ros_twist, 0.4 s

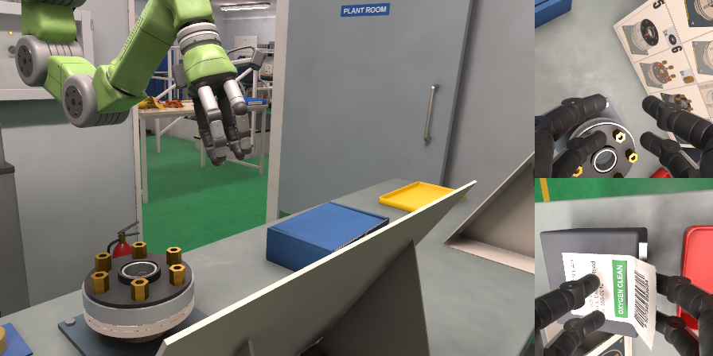R 691 -167 980, 26 0 -97, -97 1 -26, 38, tips 19 -28 146, 18 26 146, -18 26 146, -18 -26 146. L 560 238 1141, 42 0 -91, 79 -50 37, 30, tips 18 23 146, 18 -23 147, -18 -23 147, -18 23 147. Base. Camera 997 -163 1269, -65 71 -27, 73 68 5

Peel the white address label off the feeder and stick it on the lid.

right_twist: {linear: {x: -0.007, y: 0.000, z: 0.002}, angular: {x: 0.00, y: 0.00, z: 0.00}}
right_gripper: {position: 0.026}
right_thumb: {thumb_x: 0.000, thumb_y: 0.012, thumb_z: 0.001}
right_index: {index_x: 0.000, index_y: -0.009, index_z: 0.001}
right_middle: {middle_x: 0.000, middle_y: -0.008, middle_z: 0.001}
right_ring: {ring_x: 0.000, ring_y: 0.008, ring_z: 0.001}
left_twist: {linear: {x: 0.000, y: 0.000, z: 0.000}, angular: {x: 0.00, y: 0.00, z: 0.00}}
left_gripper: {position: 0.030}
left_thumb: {thumb_x: 0.000, thumb_y: 0.000, thumb_z: 0.000}
left_index: {index_x: 0.000, index_y: 0.000, index_z: 0.000}
left_middle: {middle_x: 0.000, middle_y: 0.000, middle_z: 0.000}
left_ring: {ring_x: 0.000, ring_y: 0.000, ring_z: 0.000}
cmd_vel: {linear: {x: 0.000, y: 0.000}, angular: {z: 0.000}}
